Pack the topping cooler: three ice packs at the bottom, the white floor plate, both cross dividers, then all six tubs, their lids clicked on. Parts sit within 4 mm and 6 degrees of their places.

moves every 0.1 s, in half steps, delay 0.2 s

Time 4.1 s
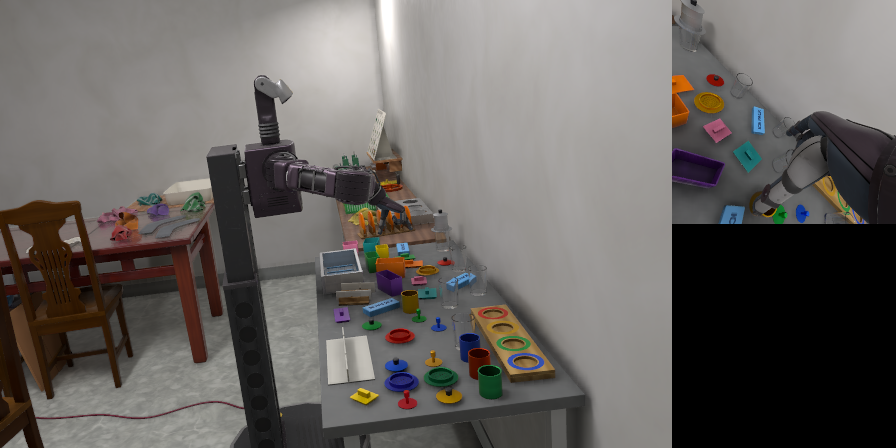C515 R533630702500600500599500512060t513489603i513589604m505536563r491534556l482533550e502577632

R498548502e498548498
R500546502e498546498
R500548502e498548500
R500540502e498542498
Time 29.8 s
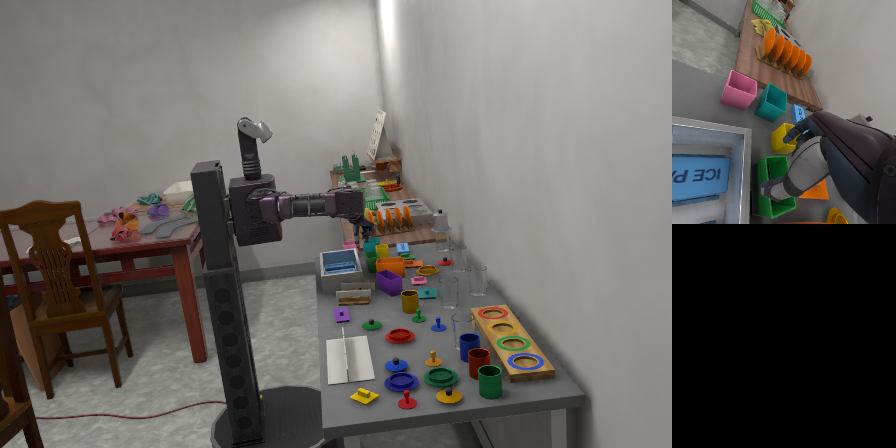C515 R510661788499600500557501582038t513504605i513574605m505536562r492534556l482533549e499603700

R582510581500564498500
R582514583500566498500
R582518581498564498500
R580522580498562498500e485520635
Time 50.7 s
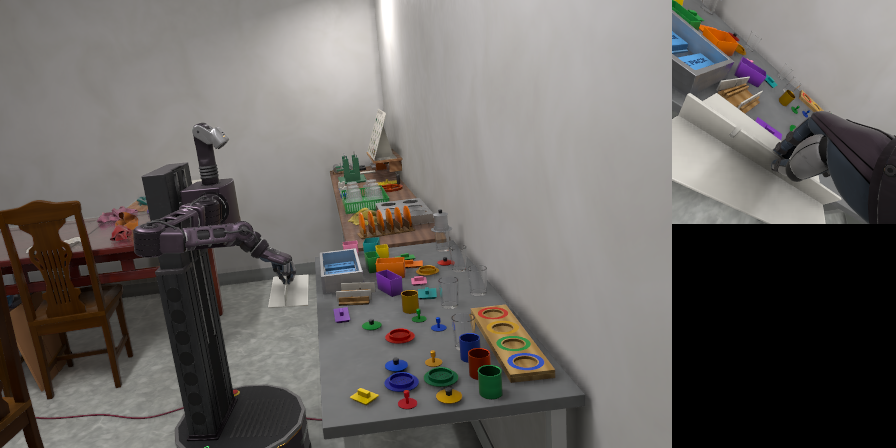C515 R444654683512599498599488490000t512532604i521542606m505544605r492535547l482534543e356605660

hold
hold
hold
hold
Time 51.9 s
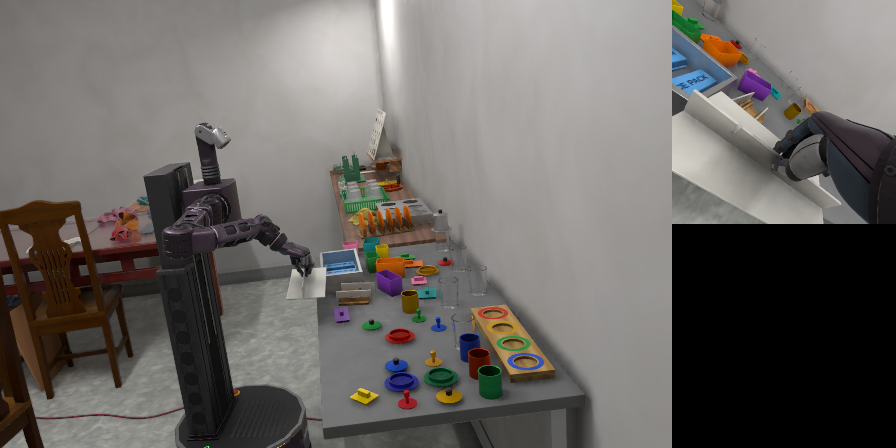C515 R460654696512599498599488492000t513532604i521543606m505544605r492536547l482535543e380607656

R558500603498496498500e631510540
R550502606e626498552
R542504610498498498500e622480560
R533506613498498496500e617468571
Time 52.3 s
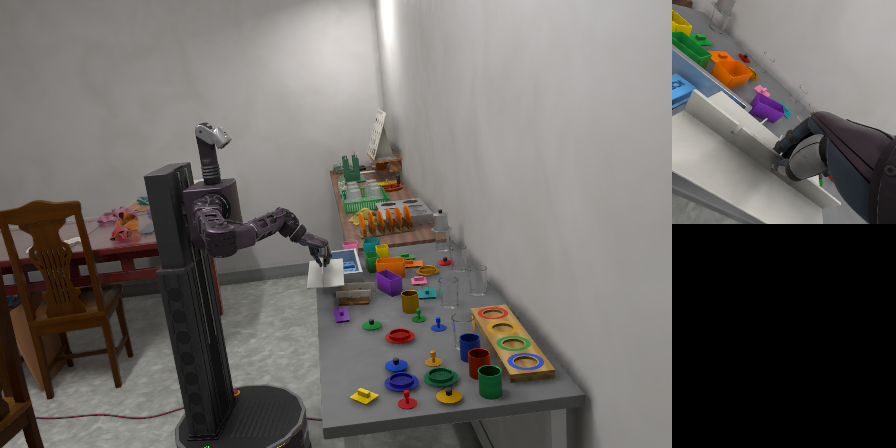C515 R474654716513599497599487493000t513532604i521543606m505544605r492536547l482535543e408611661

R525506614
R517508614498496498500e599452596
R509510611e588434603
R504508603498498498500e574436610
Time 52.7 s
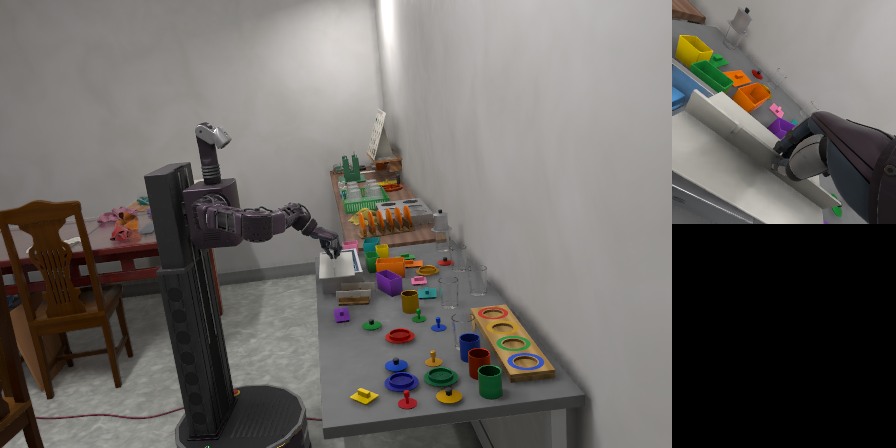C515 R482655738515599496599485495000t513532604i521543606m505544605r492536547l482535543e432606676

R501506586e553458592
R499506564500498498500e533468569
R499502538e517476543
R498500520e508484525
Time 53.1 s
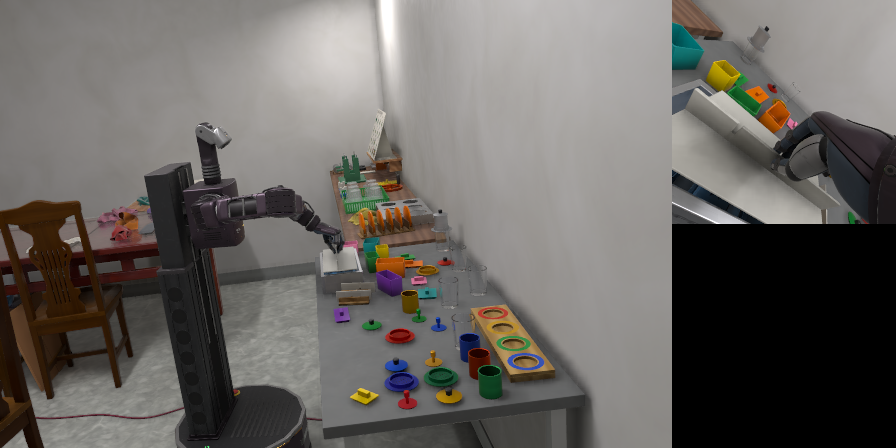C515 R484658759516599495599484496000t513532604i521543606m505544605r492536547l482535543e448595697

Re503492512
hold
hold
hold
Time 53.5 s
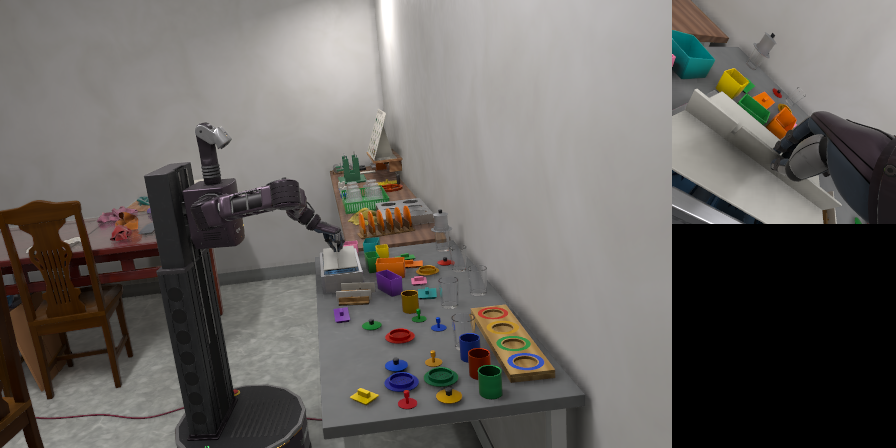C515 R484658764516599496599484497000t513532604i521543606m505544605r492536547l482535543e451591704

hold
hold
hold
R498496502
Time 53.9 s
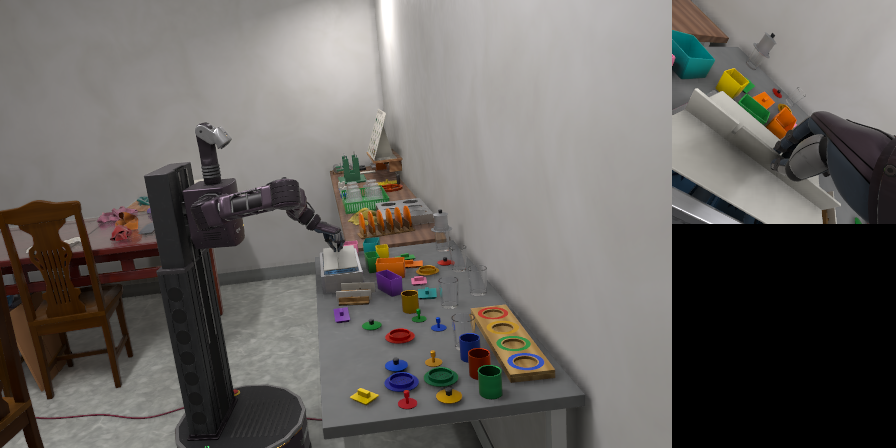C515 R484658764516599496599484497000t513532604i521543606m505544605r492536547l482535543e451591704

hold
Rt503517493i497491496
hold
hold
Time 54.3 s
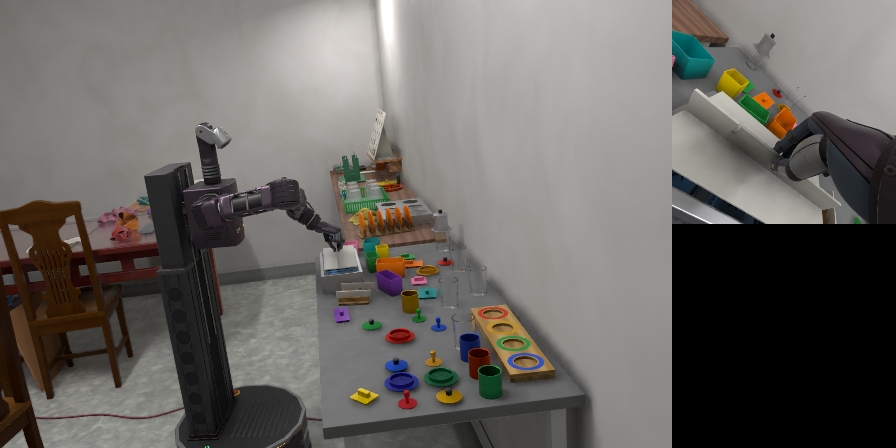C515 R484658764516599496599484497000t513532604i521543606m505544605r492536547l482535543e450591704

R496500504498498500500e500492502
R496506504e501490508
R496520504500498500500e503492512
R498536504e508498523
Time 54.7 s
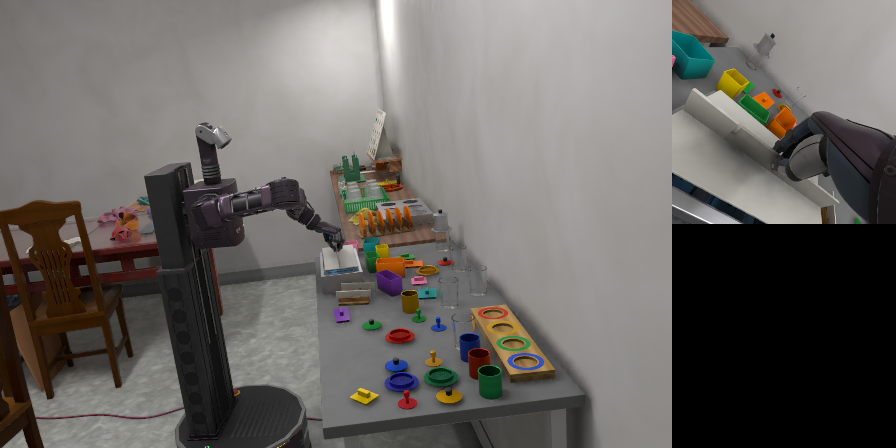C515 R484658764516599496599484498000t513532604i522542605m505544605r492536547l482535543e450591704

R498546502e510504525
R500548502e511516519
R498540502e509524515
R498530502
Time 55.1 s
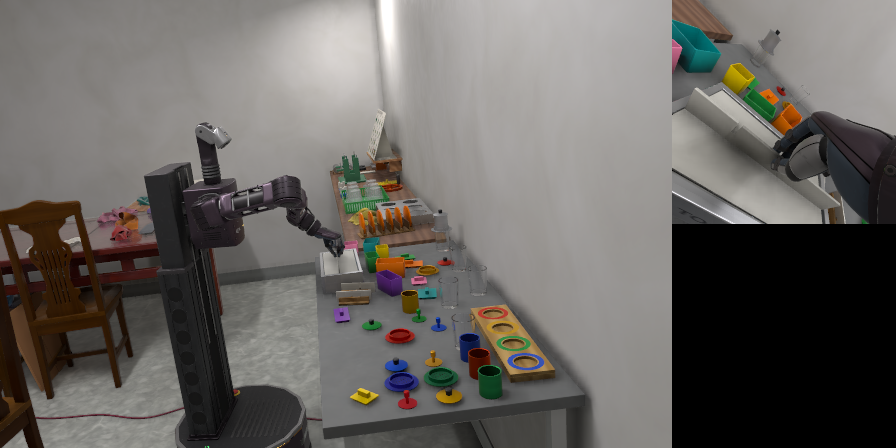C515 R483665764516599496599484498000t513532604i522543605m505544605r492536547l482535543e452590708

R498516504
hold
hold
hold
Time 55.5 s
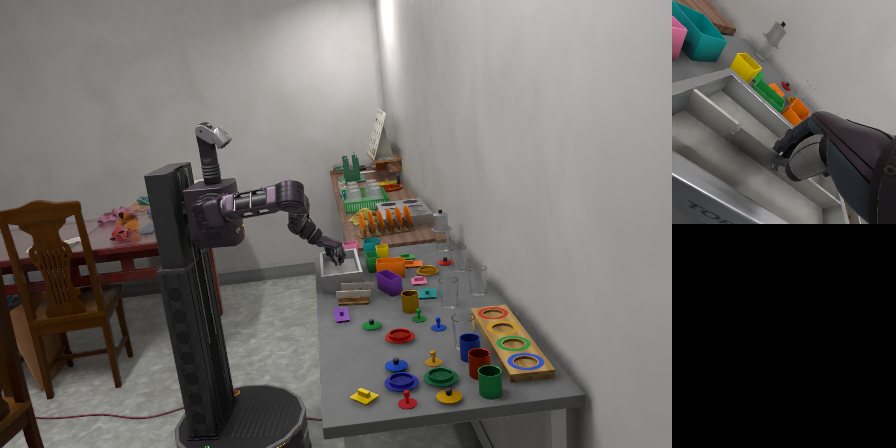C515 R483671764516599496599484498000t513532604i522543605m505544605r492536547l482535543e453594710

hold
Rt501508497i497495498m500496498
Rt500499500i500499500m500499500
Rt500498500i500502500m500502500
R500496502t500496500i502506501m500504500
R500478500t500492500i501511500m500511500r500500501l500500501
R501460492500496500500t500492500i500512500m500509500r500499504l501498502
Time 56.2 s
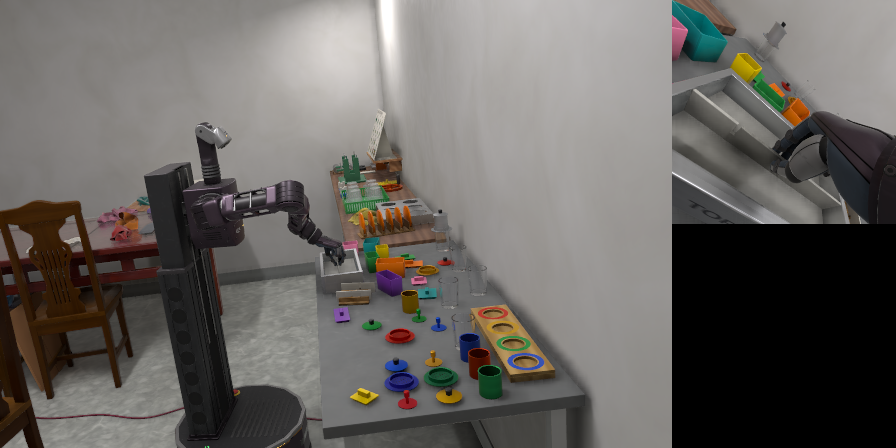C515 R483671764516599496599484498003t513529604i522544606m505545605r492536547l482535543e453594710

R507452466500488502500t500497500i498507499r500499503l500498504
R515454435500478502500i498502499r500498505l500499503
R521472409502466504500l500500502e427488378
R526492394502454506500i499500500r500499504l500500501e410520365
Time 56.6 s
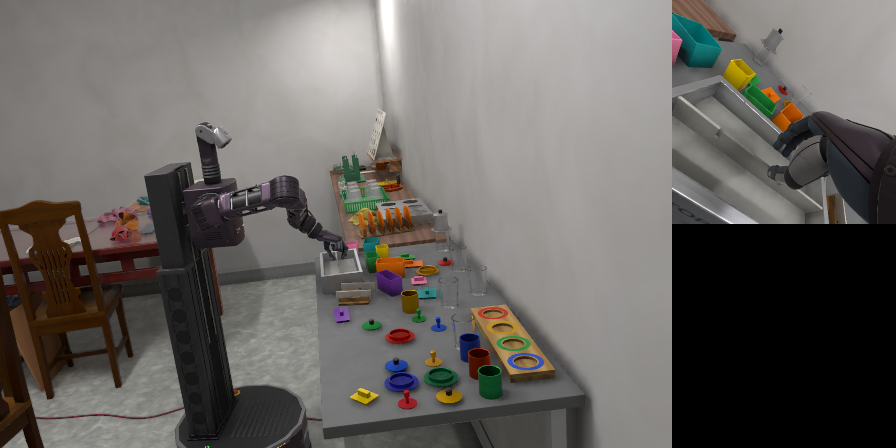C515 R485664760516599497599485504020t513523604i521555605m505555605r492535551l482533546e450589704

R527504388500444506500r500500502l500500501e403534376
R524508394500438506500l500500501e418508417
R519510415502438506500r500500501l500500501e452472466
R517504441502450502500l501500502e489440511
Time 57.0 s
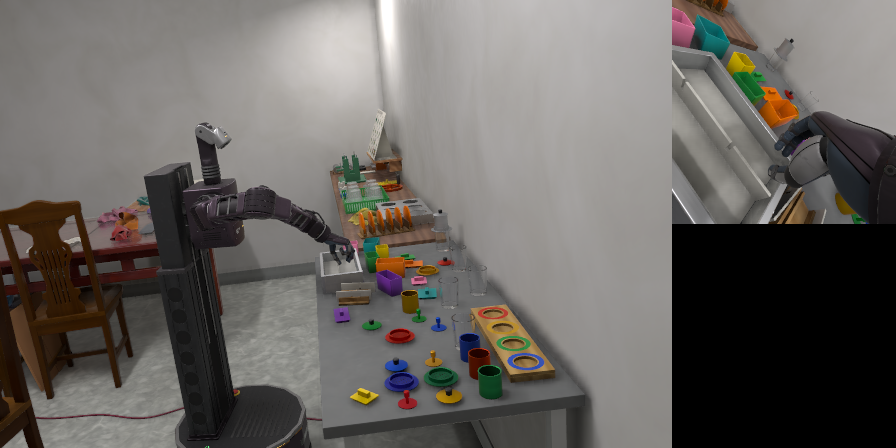C515 R490663738511599501592489536019t513524604i520555605m505555605r492534555l482533547e434591680

R515496463500468498500e503454518
R509494483e501482508
Rl500500501
R498500502
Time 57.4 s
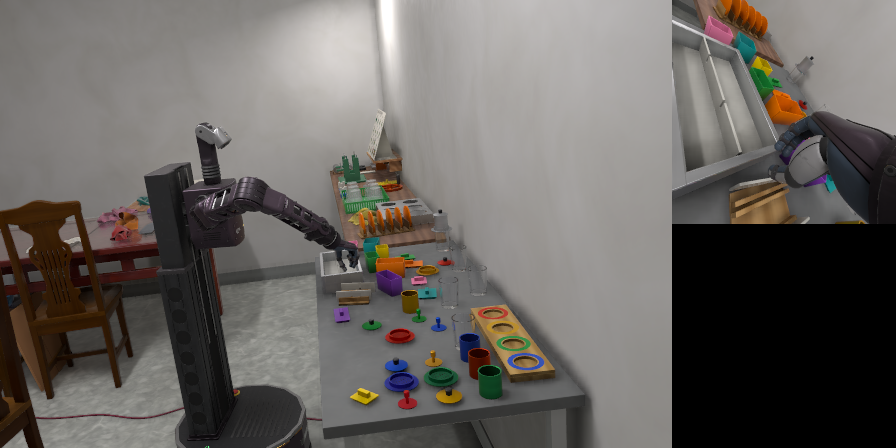C515 R493663726509599505578490562019t513524604i520555605m505555605r492534556l482533549e428583677

hold
hold
hold
R500500494498492500500
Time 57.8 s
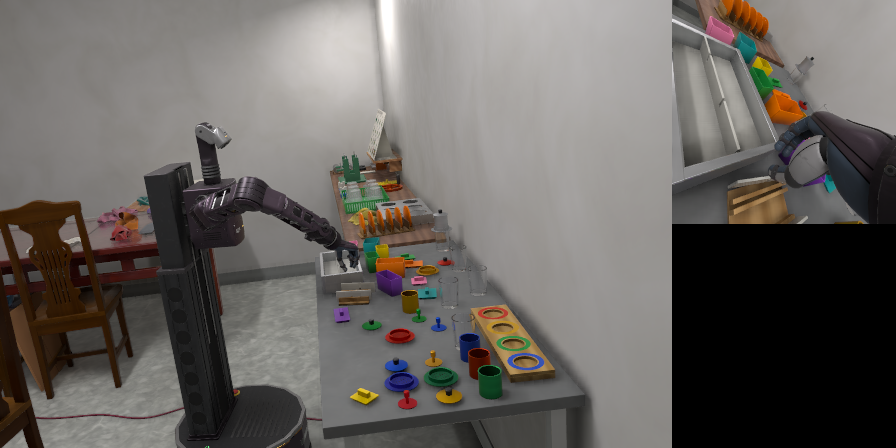C515 R493663726509599505578490562019t513524604i520555605m505555605r492534556l482533550e428583677

R503500488500484500500e488532479
R503498484500478500500e481558466
R506498476500472500500
R507500466498468502500
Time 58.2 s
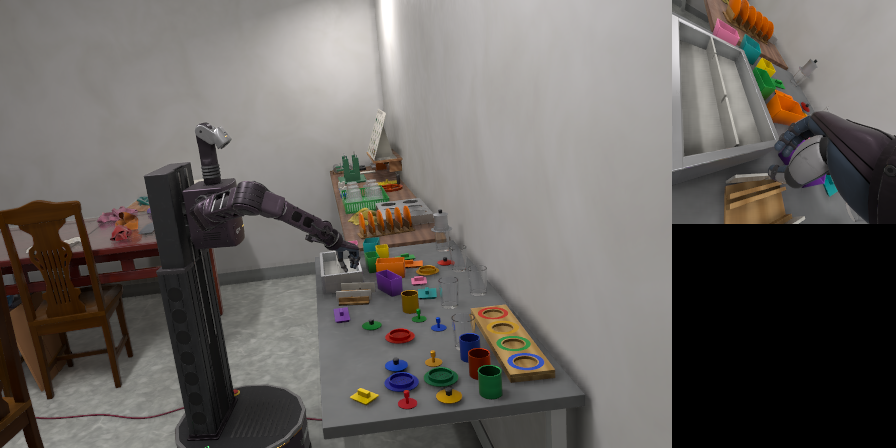C515 R494663724508599506573490567019t513524604i520555605m505555605r492534556l482533550e427586675

R507504464500466502500
R509506467500464500500
R509512467500464500500
R509516467498464500500
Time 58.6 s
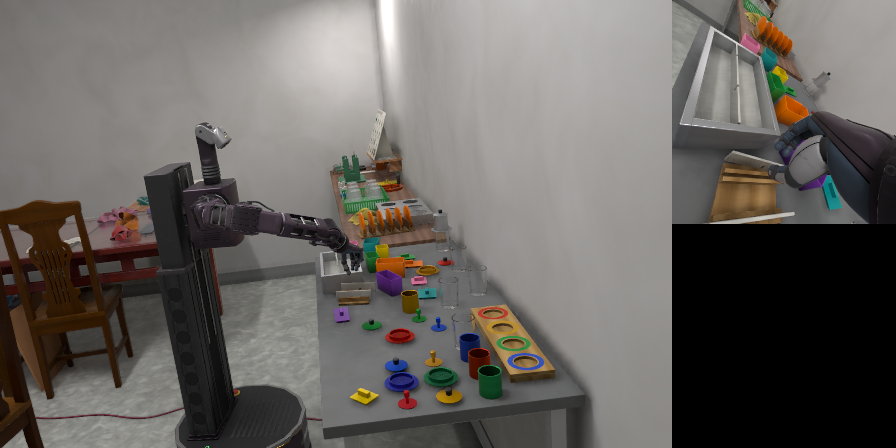C515 R495664717506600507557491582019t513524604i520555605m505555605r492534556l482533550e424599670

R509518467498464500500
R508520469498464502500
R506524470498466502500
R506524472498470500500
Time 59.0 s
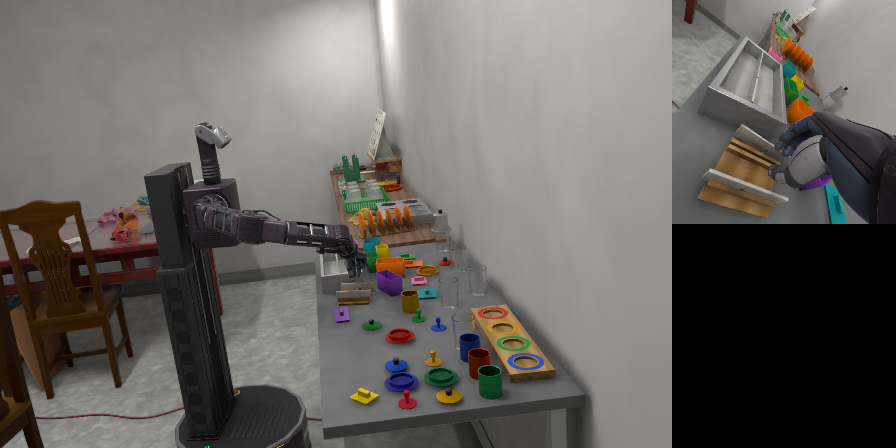C515 R497667710503600508534492594019t513524604i520555605m505555605r492534556l482533550e427607672

R504516480498478500500
R503508490498488500500
R500502498
hold
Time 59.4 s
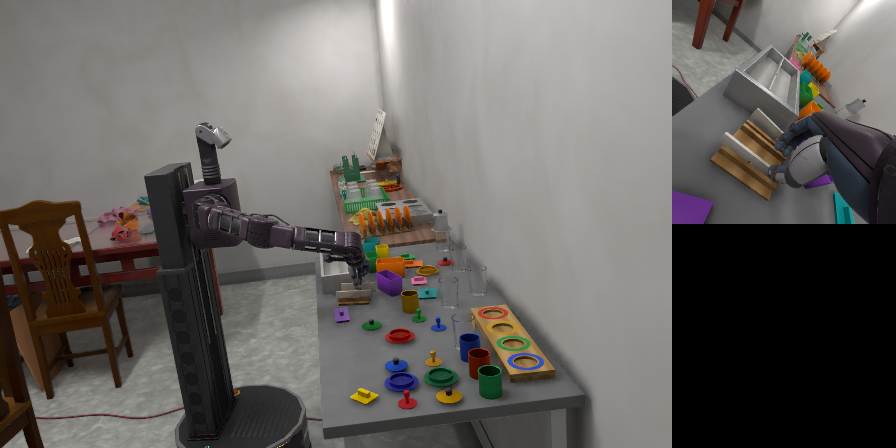C515 R498672704501600508516492598019t513524604i520555605m505555605r492534556l482533550e433612677

hold
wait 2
R498506500
R498516498
R498522500e510506507
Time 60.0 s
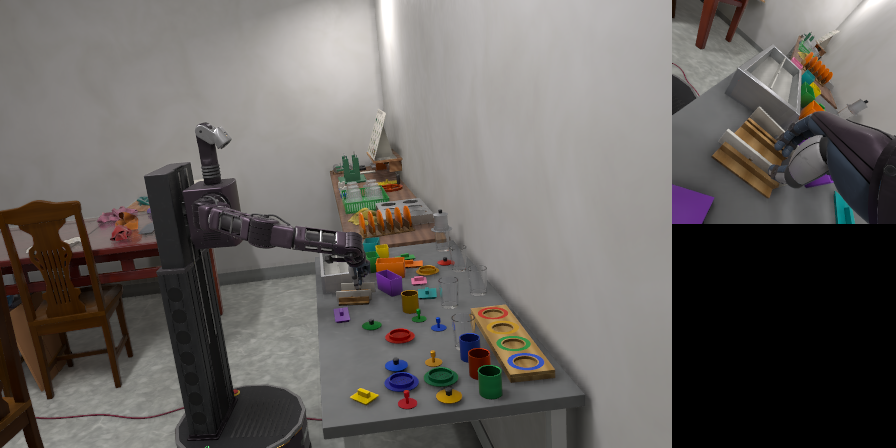C515 R498672704501600507515493599019t513524604i520555605m505555605r492534556l482533550e434613678

R498526502t500505500i500495500m500495500e508508507
R498520502
R498516502t500505500i500495500m500495500
Rt500504500i500495500m500495500
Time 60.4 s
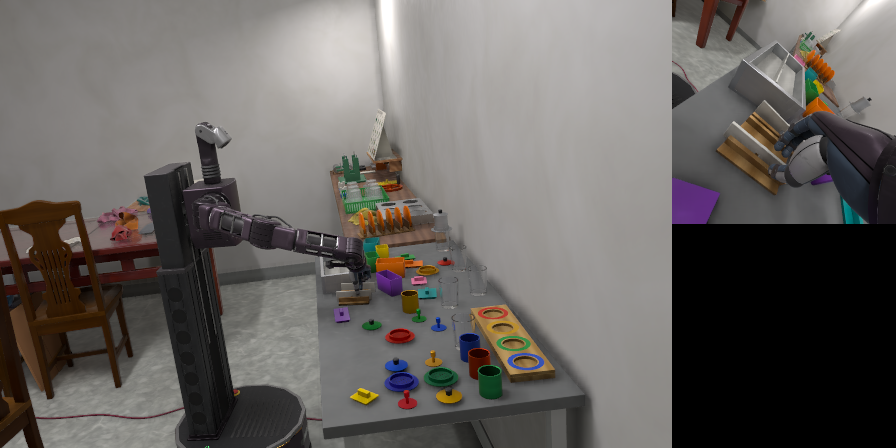C515 R498677704501600507515493599014t513526604i520553605m505553605r492534556l482533550e434614679

Rt500504500i500495500m500495500
Rt500504500i500494500m500495500
Rt500505500i500494500m500494500
Rt500502499i499499499m500499499
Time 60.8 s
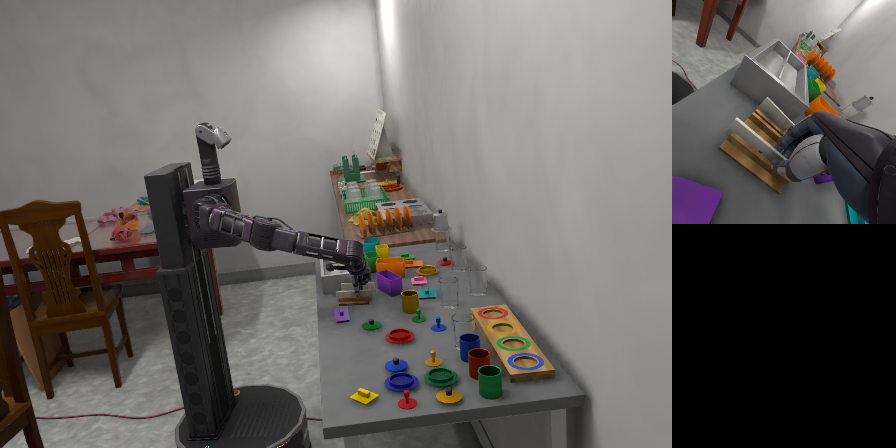C515 R498678704501600507515493599003t513531605i520547606m505547606r492534556l482533550e435615679

Rt500507497i499498498m500498498r500500499l500500499
R498496502t501512496i498496498m499496497r500500497l500500498
R498490502t501512495i499495498m499495497
R498474502t501511496i499494498m499494497l501500498
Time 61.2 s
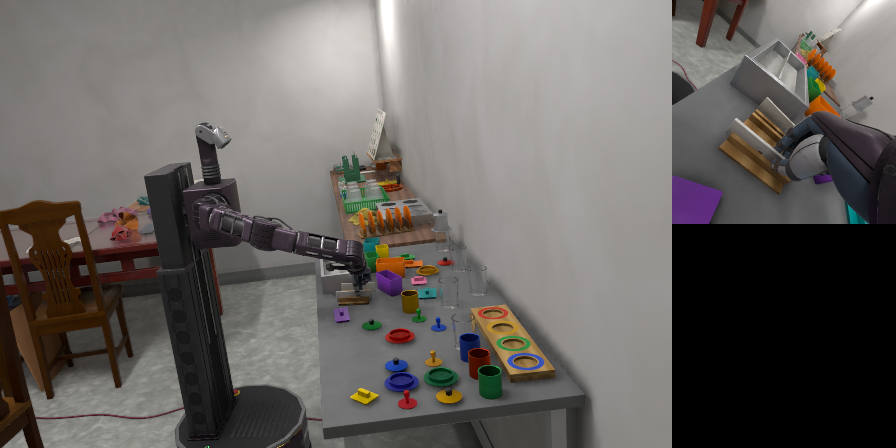C515 R498678704501600507515493599001t513532604i520545605m506545605r492534555l482533550e435615679

R497456508i499493497r500500498l501501498
R496436526500498500500r500500498
R492426546500496502500r500500498l500500498
R488434573500494502500
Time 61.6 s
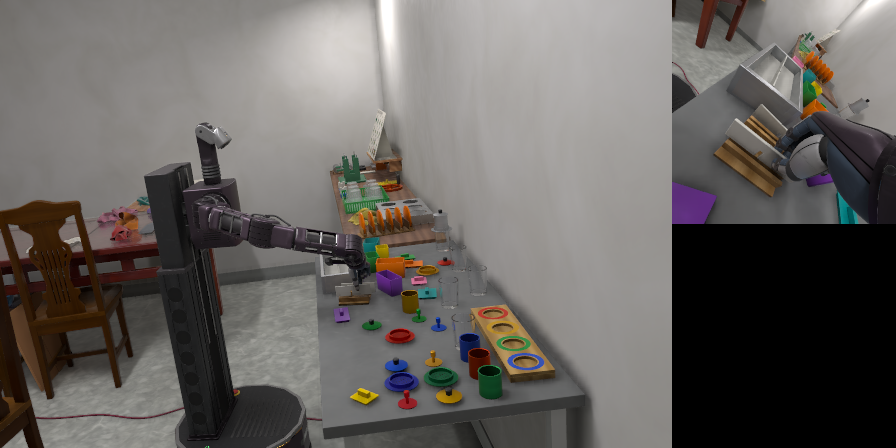C515 R498672705501600507515493599000t513533604i520545605m505545605r492534552l483534547e434613678

R487450593500492500500i498495498r500500498l500500498
R484466605500492500500e511468513
R483474609500492500500e522470522
R483480611500492500500i499494498r500501498l500501498e522474526
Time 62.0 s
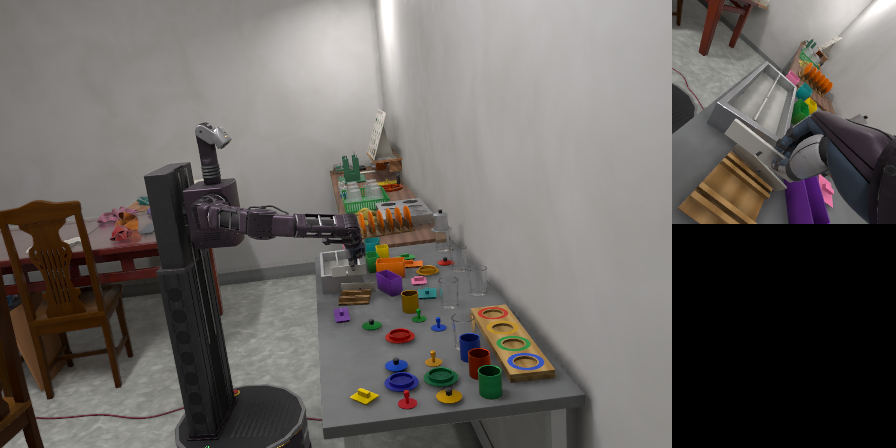C515 R496660720501600507511493599000t513533604i520545605m505545605r492533550l482534545e433606677

R483486611500492500500e526486530
R483490611500492500500e533488539
R483498611502492500500e537494545
R483504611502492500500r499501499e538496551
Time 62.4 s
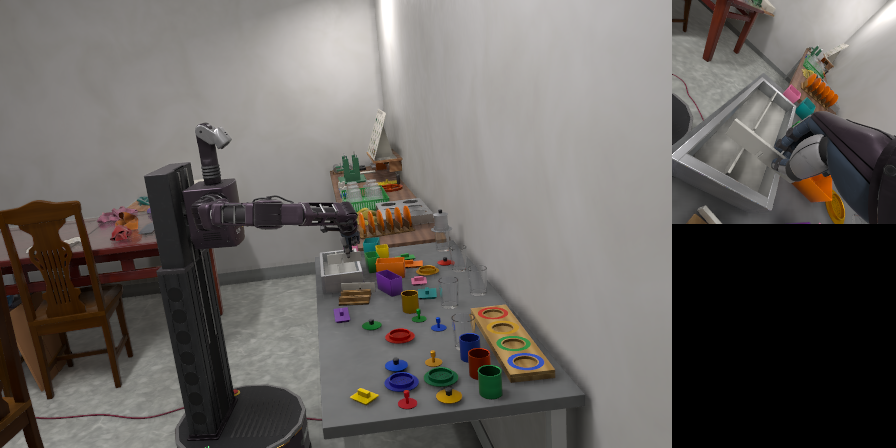C515 R493656742500600506505494600000t513533604i520545605m505545605r492534548l482535543e438601682

R483508611500492500500e538494557
R486510603500492498500e536496559
R486512597500492498500
R488512577502494500500
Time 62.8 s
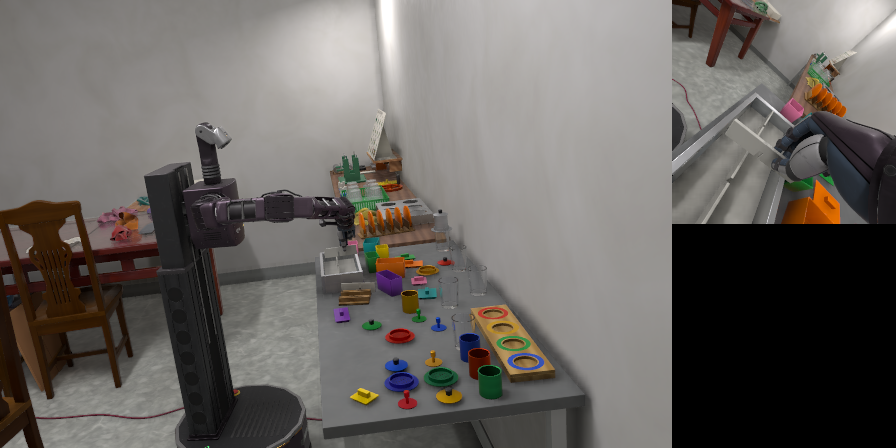C515 R490658765500600506499494600000t513533604i520545605m505545605r491535547l482535543e446599693

R489510559502496500500
R493506534
R497502518
R497500508
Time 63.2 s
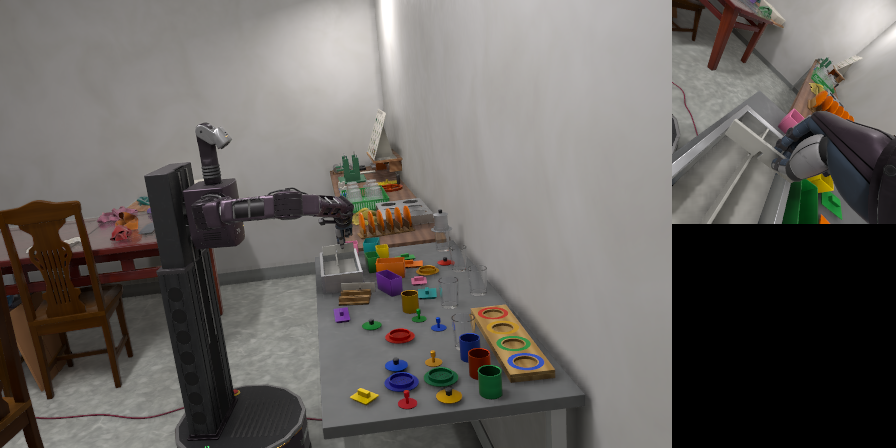C515 R488660779499600507495493600000t513533604i520545605m505545605r491535547l482535543e451600703

hold
hold
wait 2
R498500502500500504500
R498504504500500506500
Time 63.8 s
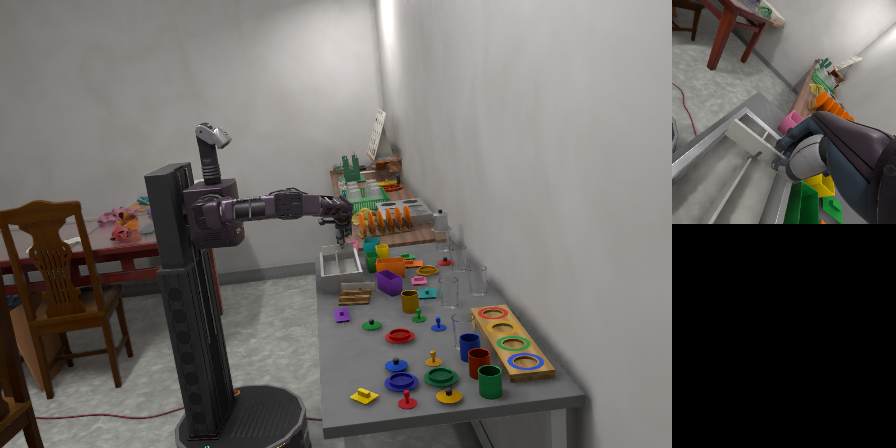C515 R488660780500600507495493600000t513533604i520545605m505545605r491535547l482535543e452600705

R500514504
R498522504500500502500
R498526502
R498528502e502510504
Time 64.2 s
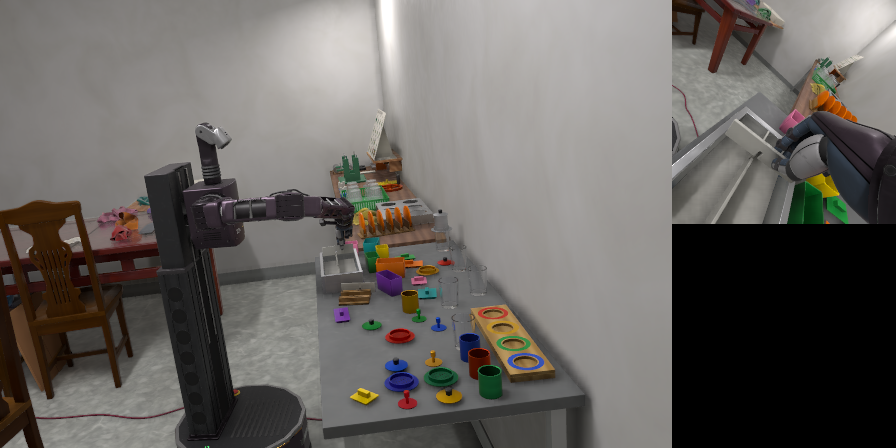C515 R488662780497600507496493600000t513533604i520545605m505545605r491535547l482535543e453602705

R498530502
R498528502i498493497m500495498r500501500
R498526502
R498522502
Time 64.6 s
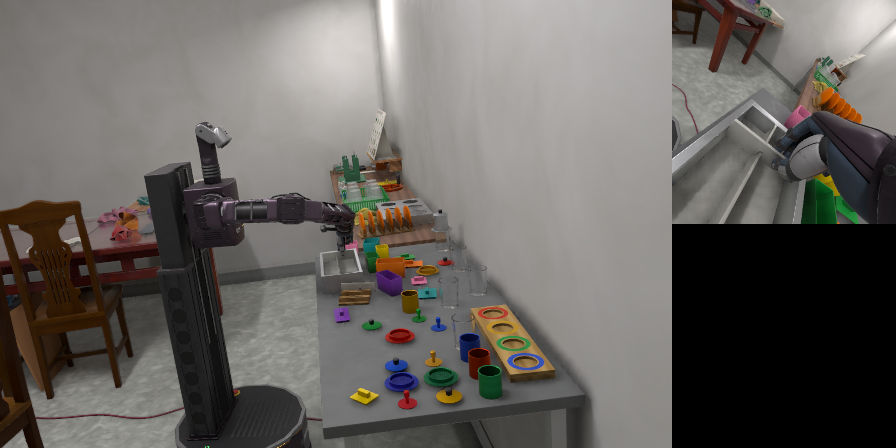C515 R488668781496600507496493600000t513533604i520545605m505545605r491535547l482535543e453605706

R500514502
hold
hold
hold
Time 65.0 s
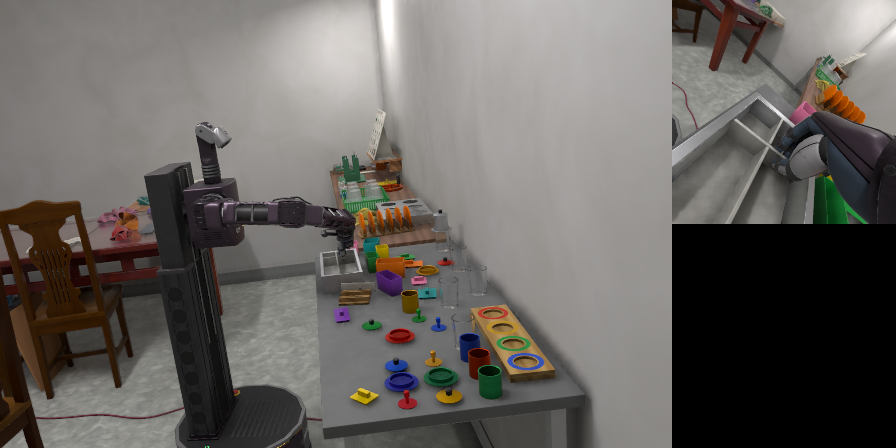C515 R488672781496600507496493600000t513533604i520544605m505545605r491536547l482535543e453608707

hold
R498500502t501506498i499497499m500497499
Rt500499500i500499500m500499500
Rt500498500i500502500m500502500
R498496502t500496500i500504500m500504500
R498482498t500493500i501509500m500509500r500500501l500500501
R503464492500502500500t500494500i500508500m500507500r500497503l500499504
R508452469500504500500t500497500i500505500r500498505
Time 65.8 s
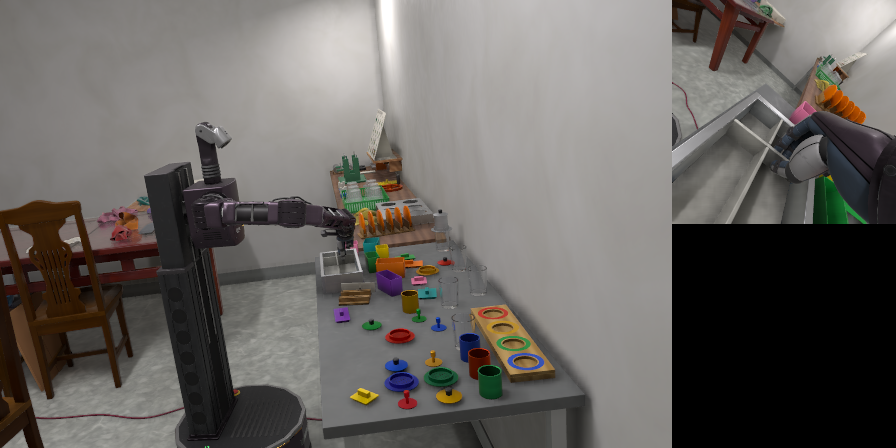C515 R488672781496600507496493600006t512529604i520547605m505548605r491536547l482535543e453608707

R517452441500508498500r500499503l500499502e481468458
R523464416500512498500r500500502l501498503
R528476402500514498500r500500502l501499503
R530486398500514500500l501499502
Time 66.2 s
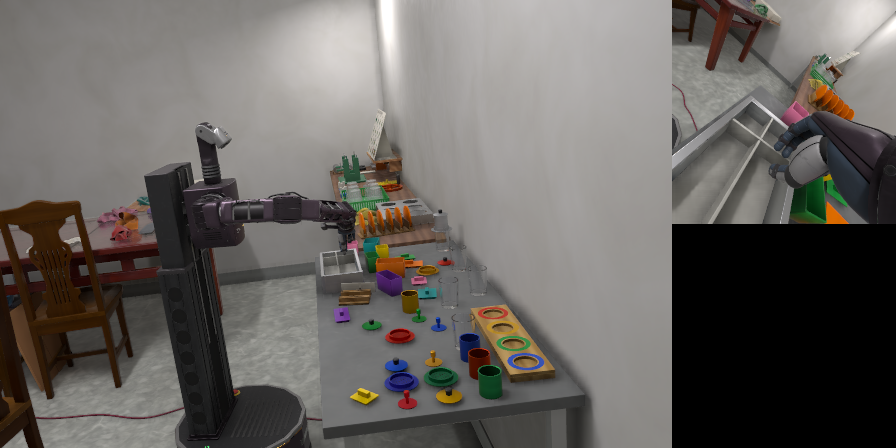C515 R491663772498600507500493600016t512525604i520554605m505554605r492534551l482534546e451603702

R530494398498514498500r500500502l500500501e472504454
R530502398498514498500r500500502l500500501e473504460
R528508398498514498500e477508466
R528516398498514500500
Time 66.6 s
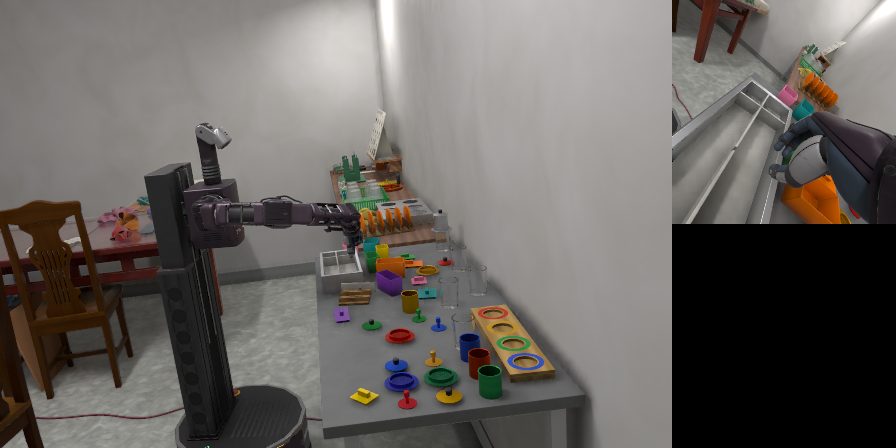C515 R497660751499600508510493599016t512525604i520554605m505554605r492534554l482532549e445603690

R528520400498514498500r500500501
R527524410498514498500
R522528421498512498500
R514534447500508500500
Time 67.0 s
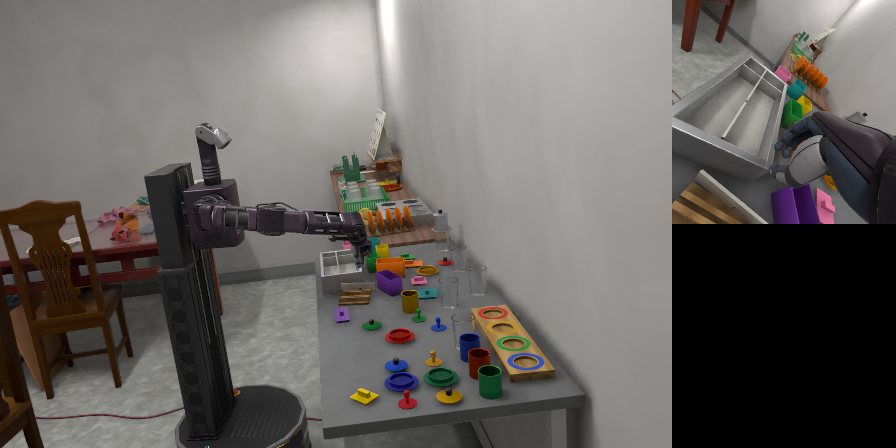C515 R503664729501600507520493598016t512525604i520554605m505554605r492534555l482532550e440606684

R508534473500504500500e504518506
R503526492
R500512500
R498504504
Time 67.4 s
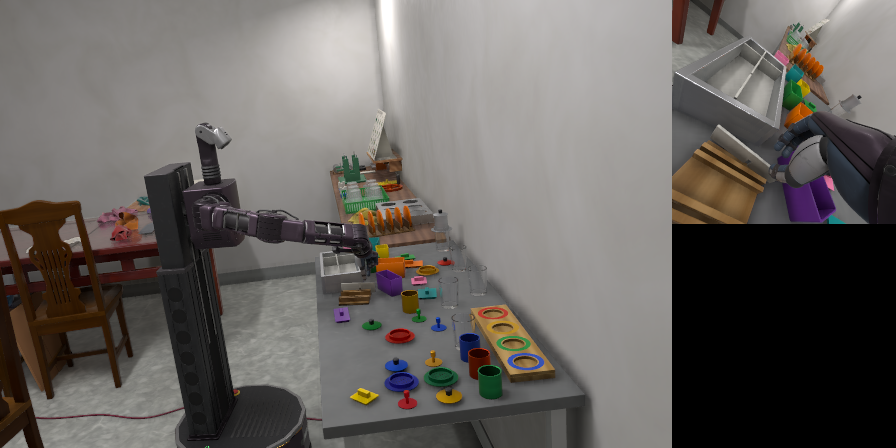C515 R506671719501600507524493597016t512525604i520554605m505554605r492534555l482532550e439611684

hold
hold
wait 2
R498514502
R498526502t500504500i500495500m500495500
